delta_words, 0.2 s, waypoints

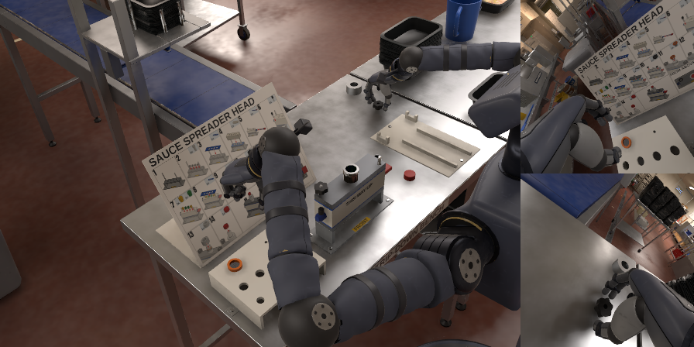R 282 1049 1502, 0 100 0, -59 0 80, 44, tips 15 17 124, 24 76 125, 6 77 125, -10 40 66, -21 39 60. L -96 822 863, 0 100 0, 79 0 -62, 44, tips 15 -17 124, 24 -76 125, 6 -76 125, -10 -40 66, -22 -39 59. Base. Camera 1070, -6 66 75, 100 9 0

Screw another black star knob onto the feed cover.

R right 0 close 9t500505500i500495500m500496500r500500500l500500500 L right 0 open 1t500500500i500500500m500500500r500500500l500500500 B500500500
